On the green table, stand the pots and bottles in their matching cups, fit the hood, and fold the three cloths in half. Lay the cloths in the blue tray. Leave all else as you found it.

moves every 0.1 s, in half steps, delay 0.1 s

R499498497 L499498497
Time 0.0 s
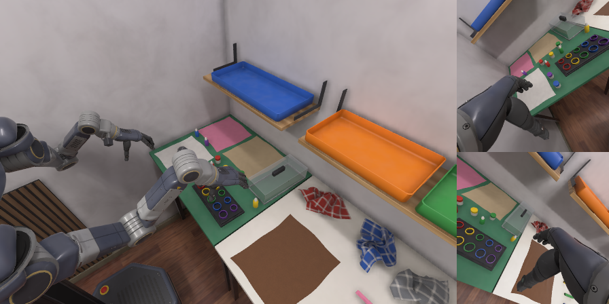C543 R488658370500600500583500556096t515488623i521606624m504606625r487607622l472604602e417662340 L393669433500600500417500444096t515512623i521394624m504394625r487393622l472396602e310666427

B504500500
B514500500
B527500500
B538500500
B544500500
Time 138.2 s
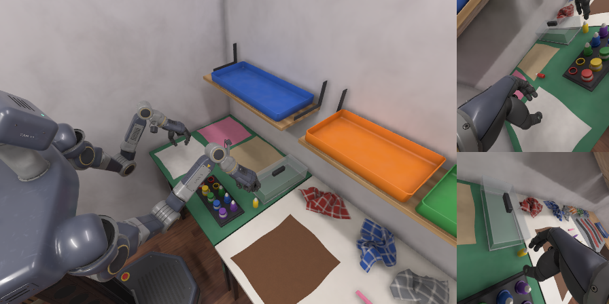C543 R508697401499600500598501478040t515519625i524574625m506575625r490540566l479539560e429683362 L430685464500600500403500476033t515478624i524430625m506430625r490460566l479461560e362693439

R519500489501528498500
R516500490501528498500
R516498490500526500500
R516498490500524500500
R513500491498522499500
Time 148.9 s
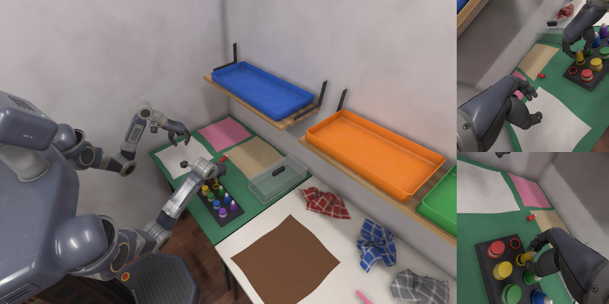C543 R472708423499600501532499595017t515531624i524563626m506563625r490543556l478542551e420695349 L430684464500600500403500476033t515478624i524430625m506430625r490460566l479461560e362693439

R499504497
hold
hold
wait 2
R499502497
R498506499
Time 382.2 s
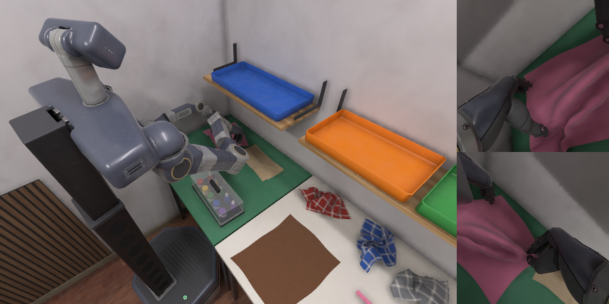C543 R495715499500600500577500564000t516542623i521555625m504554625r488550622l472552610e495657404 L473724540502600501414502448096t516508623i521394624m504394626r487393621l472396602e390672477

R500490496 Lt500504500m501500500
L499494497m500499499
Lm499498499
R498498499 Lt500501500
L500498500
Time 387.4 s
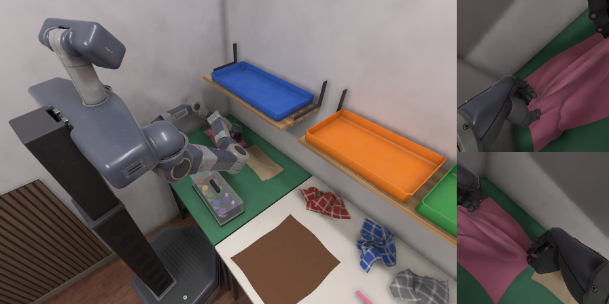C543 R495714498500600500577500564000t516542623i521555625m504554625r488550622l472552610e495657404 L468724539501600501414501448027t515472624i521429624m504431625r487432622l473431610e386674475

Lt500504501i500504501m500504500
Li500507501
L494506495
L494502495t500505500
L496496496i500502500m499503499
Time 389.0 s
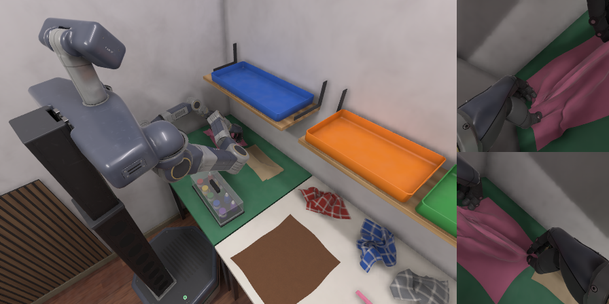C543 R495714499500600500577500564000t516542623i521555625m504554625r488550622l472552610e495657404 L468722539500600500414500449036t515479624i521428626m504428626r487427622l473425610e386674476

L508500502
L508500502
L506502501
L504506500
L501508498
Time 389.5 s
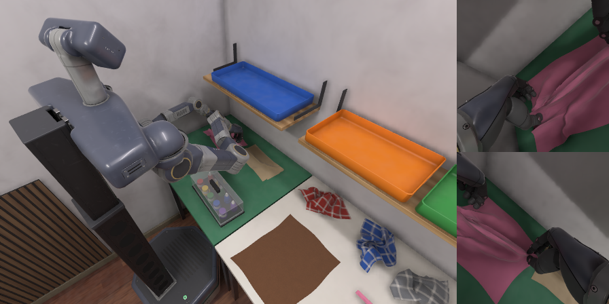C543 R495714499500600500577500564000t516542623i521555625m504554625r488550622l472552610e495657404 L470722540500600500414500449039t515481624i521426625m504426626r487425622l473423610e388672477

L499508497
L499508497
L499508497
L499512497m500499500
L497514496i500499500
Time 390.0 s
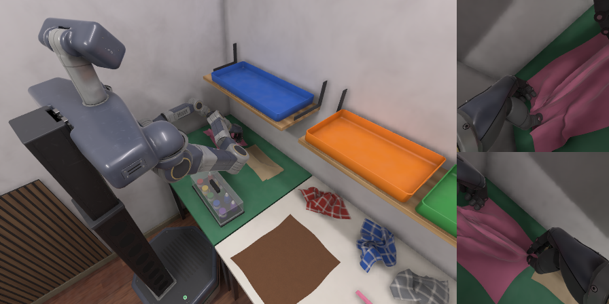C543 R495714498500600500577500564000t516542623i521555625m504554625r488550622l472552610e495657404 L470724540501600500414501449039t515481624i521427625m504427625r487425622l473423610e389672477

Li500498500
Lt500499500m500498500
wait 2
Lt498517500
Lt497519501
Lt496520501
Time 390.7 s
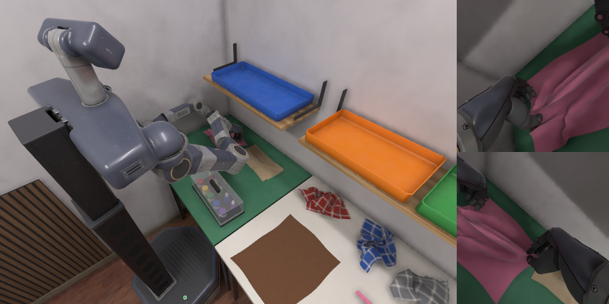C543 R495714498500600500577500564000t516542623i521555625m504554625r488550622l472552610e495657404 L471724540500600500414500449040t515482624i521427625m504426625r487425622l473423610e389672477

Lt495521499
Lt494526495
Lt494531492
Lt496525492
Lt501506498
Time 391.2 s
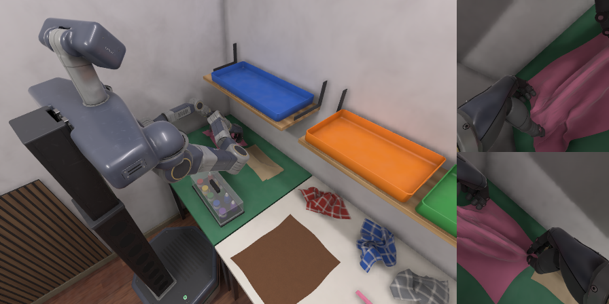C543 R495714498500600500577500564000t516542623i521555625m504554625r488550622l472552610e495657404 L471724540501600500414501449073t508512622i521424625m504424625r487425622l473423610e389672477

Lt502496502
Lt502494503
Lt502494502
L493512496498500504500
hold
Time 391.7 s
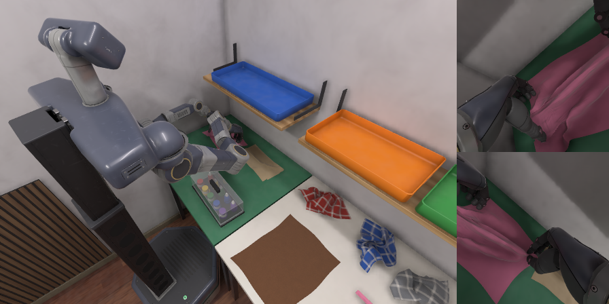C543 R495714498500600500577500564000t516542623i521555625m504554625r488550622l472552610e495657404 L471724540502600501414502449073t510512622i521424625m504424625r487425622l473423610e389672477

hold
L493508496
L494506495499500502500
L494500495i500501500
L495496493
L498494495500500500500
L500492496
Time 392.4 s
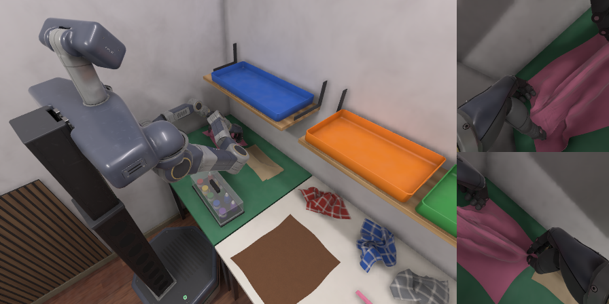C543 R495714499500600500577500564000t516542623i521555625m504554625r488550622l472552610e495657404 L470724540501600501414501449072t510511622i521424625m504424625r487425622l473423610e388673477

hold
hold
hold
Lt502489502i500508501m500508501r500510500l500511500
hold
Li500509500m500509500r500508500
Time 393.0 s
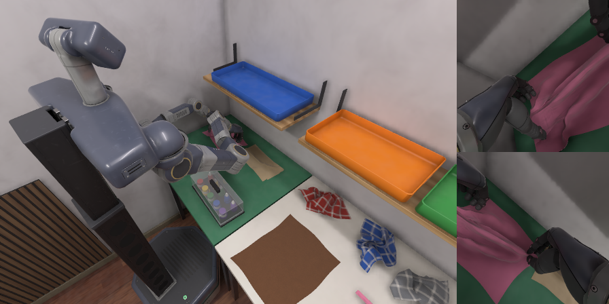C543 R495714499500600500577500564000t516542623i521555625m504554625r488550622l472552610e495657404 L471723540502600501414502449067t510509623i521426626m504427625r487428622l472426610e388673476

Li500507499m500506499
Li500504499
hold
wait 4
L499502497
L499506497
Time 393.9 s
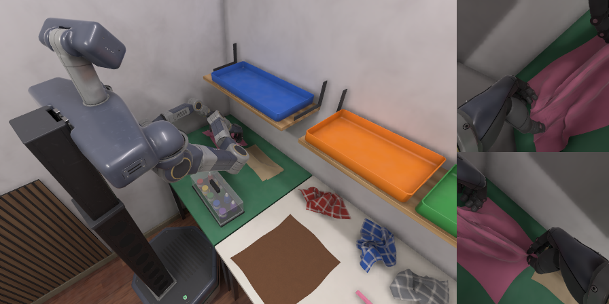C543 R495714499500600500577500564000t516542623i521555625m504554625r488550622l472552610e495657404 L471723540502600501414502450049t512500624i521436625m504437625r487436622l473434610e388673476

L499508497
L501506498
L499510497
hold
L497512496
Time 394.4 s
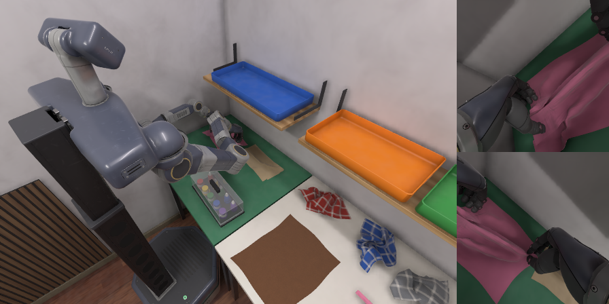C543 R495714498500600500577500564000t516542623i521555625m504554625r488550622l472552610e495657404 L471724540502600501414502449049t512502624i521437625m504437625r487436622l473434610e388673476

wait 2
Lt502487501
Lt504477501
hold
Lt505471499
Lt506463494
Lt506463494
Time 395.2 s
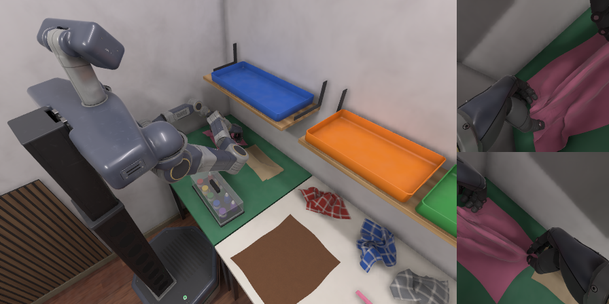C543 R495714498500600500577500564000t516542623i521555625m504554625r488550622l472552610e495657404 L470724540501600501414501449043t513494625i521436625m504437625r487436622l473434610e388673477

L503514499t506464491
Lt502491498
Lt498513504
Lt497520506
Lt497517504
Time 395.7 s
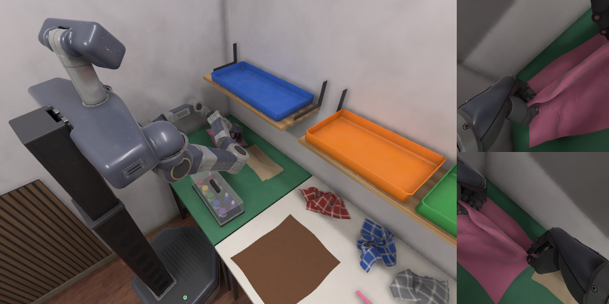C543 R495714498500600500577500564000t516542623i521555625m504554625r488550622l472552610e495657404 L471724540502600501414503450007t518462620i521440624m504439624r487436622l473434610e388673477

Lt497516502
Lt496523502
Lt496526501
Lt496524501
Lt497521500
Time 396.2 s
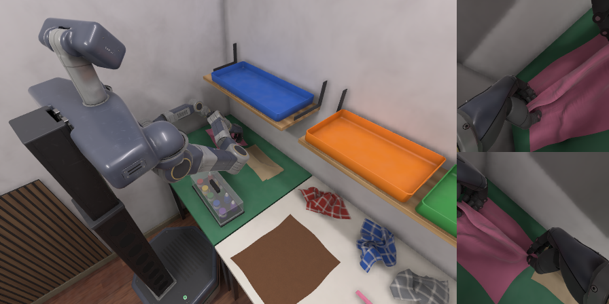C543 R495714498500600500577500564000t516542623i521555625m504554625r488550622l472552610e495657404 L472724540502600502414503449025t515477623i521437625m504437625r487436622l473434610e389673477

Lt497518501
Lt497513501
hold
hold
Lt498510500
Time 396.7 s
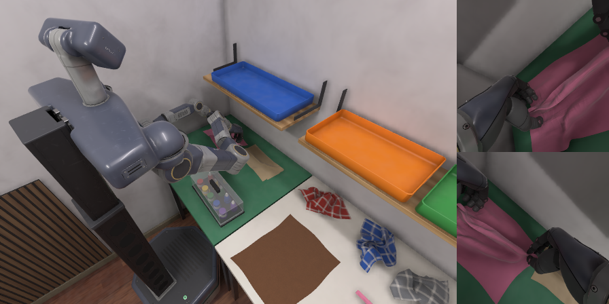C543 R495714498500600500577500564000t516542623i521555625m504554625r488550622l472552610e495657404 L472724540502600501414502449035t513487625i521437625m504437625r487436622l473434610e389672477

Lt498513499
Lt502486501
hold
hold
hold
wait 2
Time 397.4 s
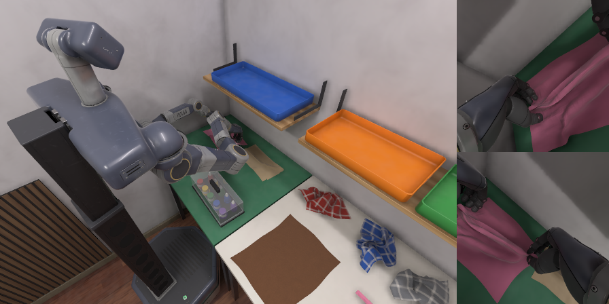C543 R495714498500600500577500564000t516542623i521555625m504554625r488550622l472552610e495657405 L470724540501600501414501449029t514481626i521437625m504437625r487436622l473434610e389672477

hold
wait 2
L496516498
L494514499500500500500
L493514501
L492512503500500500500
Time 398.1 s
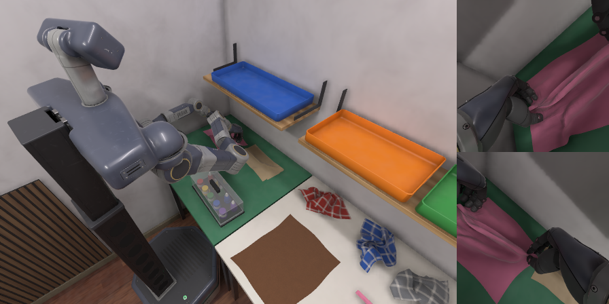C543 R495714498500600500577500564000t516542623i521555625m504554625r488550622l472552610e495657405 L470724540500600500414500449029t515481626i521437625m504437625r487436622l473434610e389672477

L492510503499500502500
Lt499492499
L496510500
Lt498491499
hold
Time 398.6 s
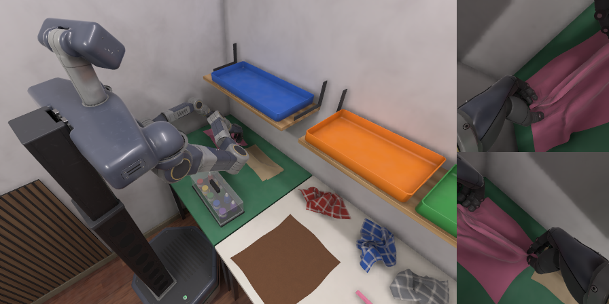C543 R495714498500600500577500564000t516542623i521555625m504554625r488550622l472552610e495657404 L469724540499600499414498449027t518479626i521437625m504437625r487436622l473434610e389672478

Lt499491499
Lt497490498i500503500m500503500r500505500l500505500
Li500504500m500504500r500506500l500506500
Li500504500m500504500r500506500l500506500
Lt497491498i500504500m500504500r500506500l500506500
